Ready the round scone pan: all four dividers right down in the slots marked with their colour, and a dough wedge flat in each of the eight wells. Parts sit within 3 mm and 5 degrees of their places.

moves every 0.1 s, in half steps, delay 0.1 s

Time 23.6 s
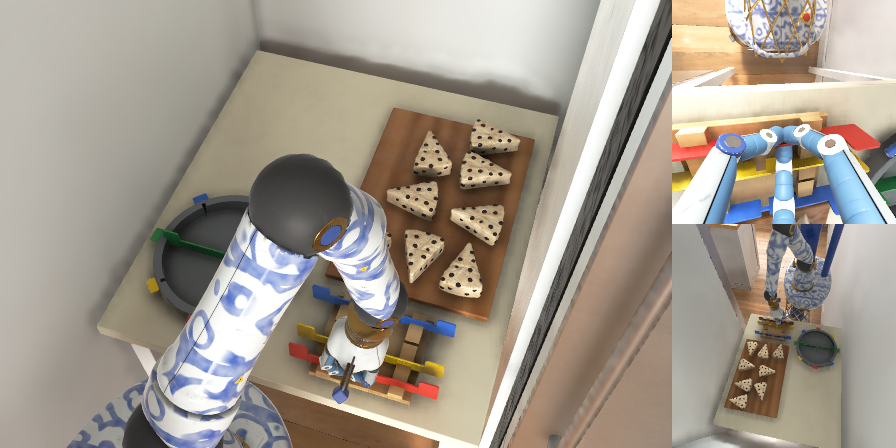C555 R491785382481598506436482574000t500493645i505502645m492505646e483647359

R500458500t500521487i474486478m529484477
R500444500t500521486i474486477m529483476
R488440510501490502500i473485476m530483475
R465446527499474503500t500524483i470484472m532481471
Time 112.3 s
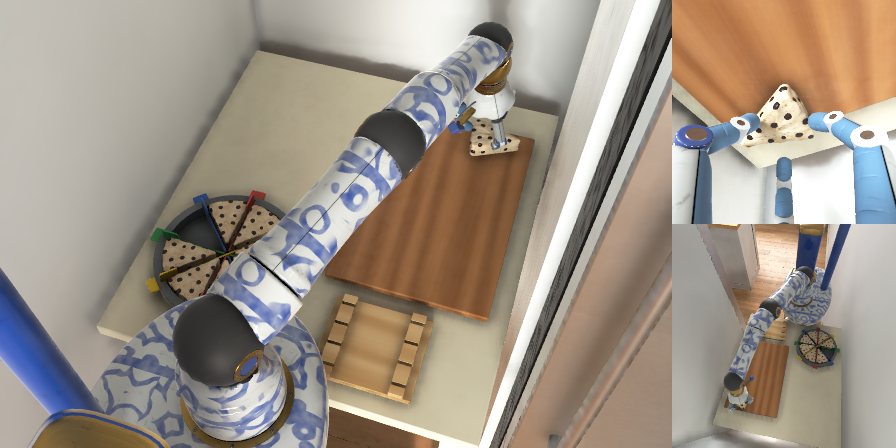C555 R560777501514597519473486595058t500463646i532518646m468519646e507699422

hold
R498508501t500497500i503502500m498501500
R498518501500502500500
R498524501m498501500
R498524501
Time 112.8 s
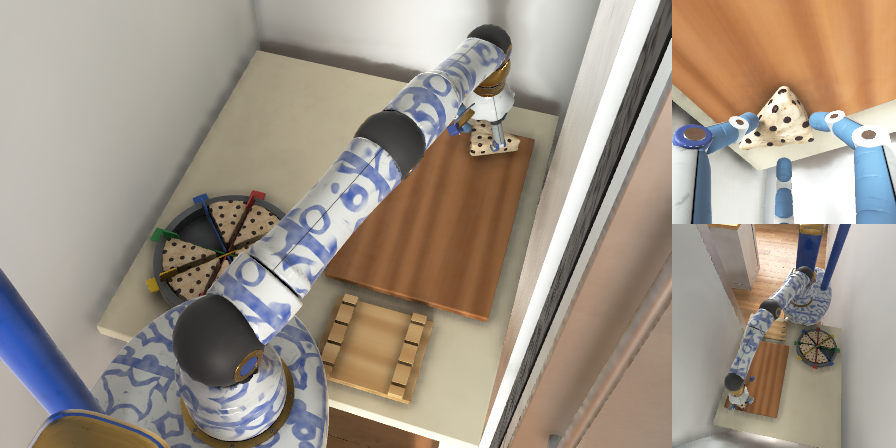C555 R560778501515597519474486595061t500461646i534519646m467519646e507700422

R498520501
R499514498
R492508488
R484502480
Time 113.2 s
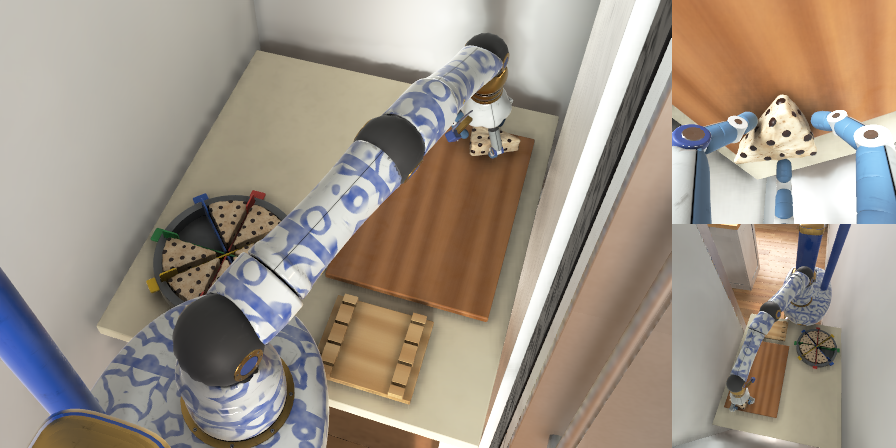C555 R559783501515597519474486595063t500461646i535520646m466520646e507702423

R479498473
R478498471
R478500471
R478500471e502462482
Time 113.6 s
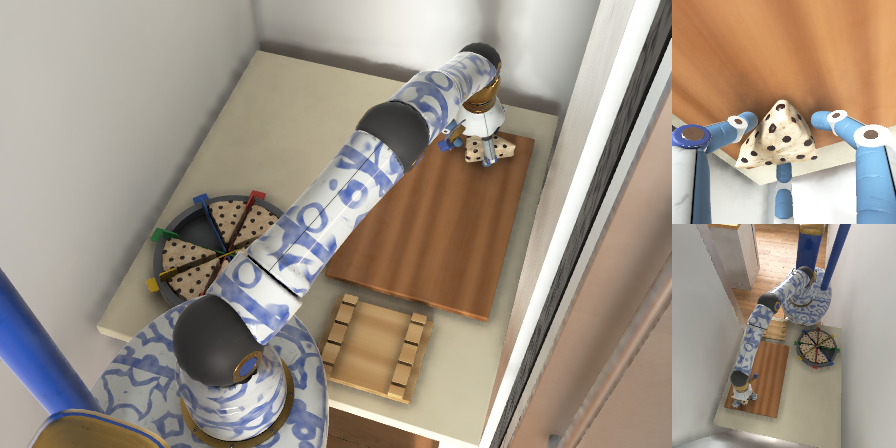C555 R555783495515597519474485595064t500461646i535520646m465520646e508689418

R478498471e502464482
R479498473e500468486
R478500474e497470488
R480498475e495472489
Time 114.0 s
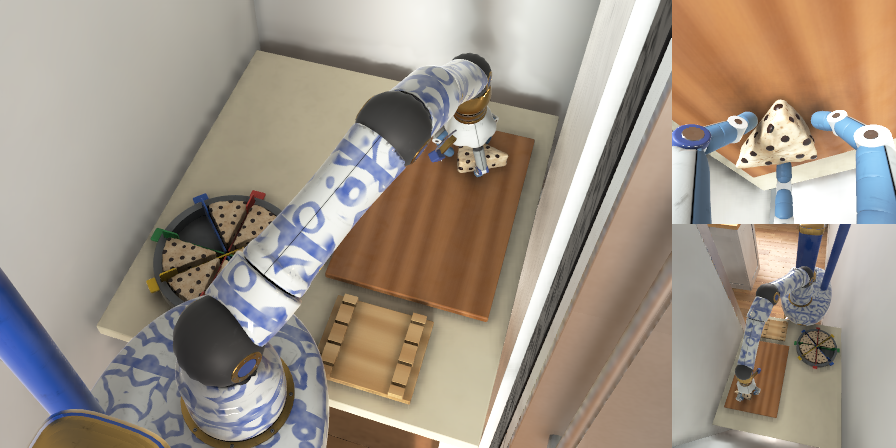C555 R550783490515597519474485595064t500461646i535520646m465520646e507681415

R489484483497500499500e495476489
R497470495495500503500e497488495
R504464507486500512500e504520509
R508464512475500520500
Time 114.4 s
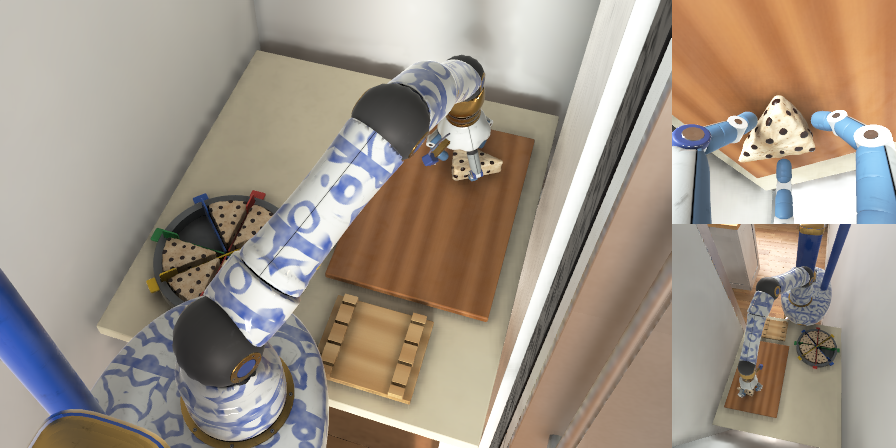C555 R548780487514597518474487596064t500461646i535520646m465520646e507678413

R507474510475500520500
R503484508481500515500
R499492503490500510500
hold
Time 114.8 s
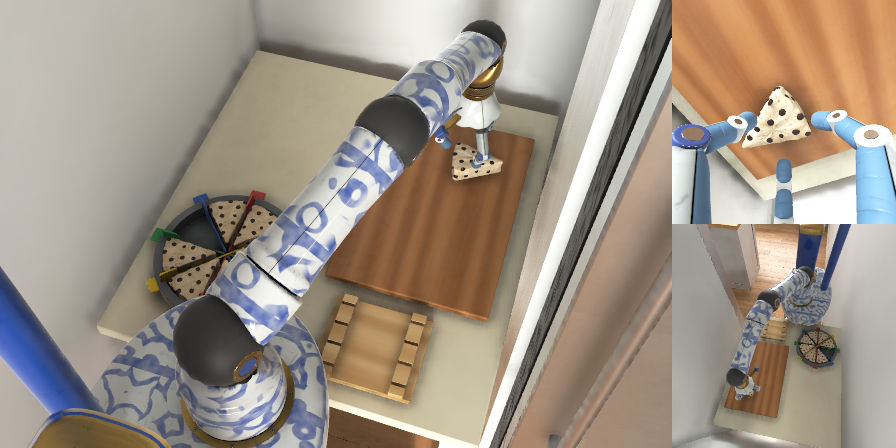C555 R549774488502600502475499597064t500461646i535520646m465520646e507691419

R500500500
hold
hold
R502508496500494500500
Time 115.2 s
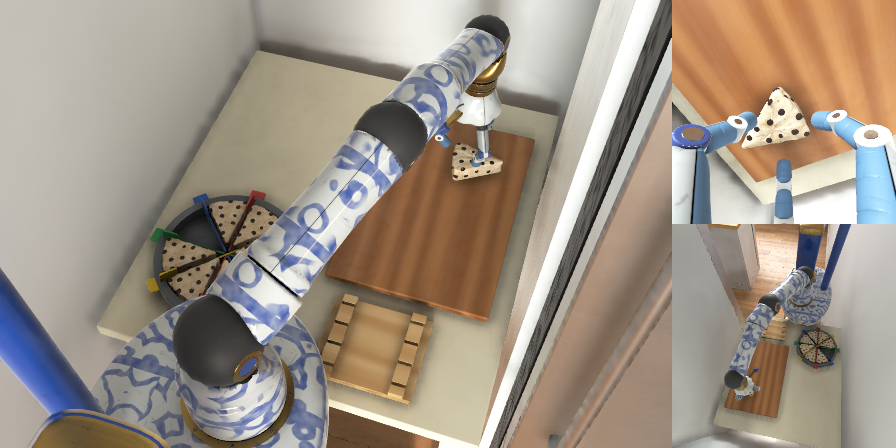C555 R549774488500600500475500597064t500461646i535520646m465520646e507693420

R503516493500488500500
R504522495500488500500
R502526496502490499500
R501524497502494499500
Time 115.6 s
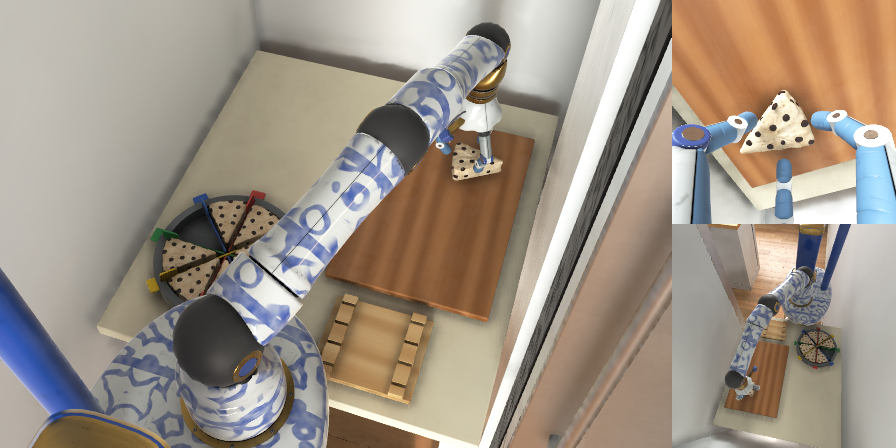C555 R550778487500600500468500595064t500461646i535520646m465520646e508694420

R500518500
R500510500
hold
hold
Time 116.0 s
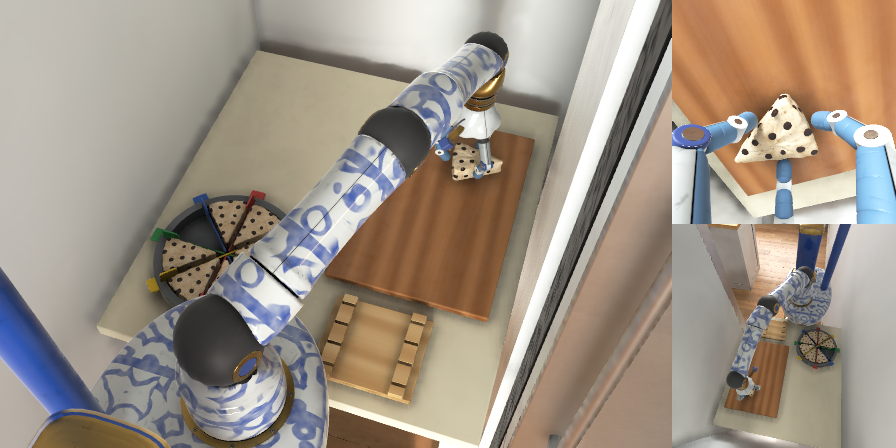C555 R550781487501600500466500594064t500461646i535520646m465520646e509695420

hold
Rt500502500i498499500m502499500
Rt500508500i493496500m507496500
Rt500505500i495497500m504497500
Rt500503499i495497499m505497499
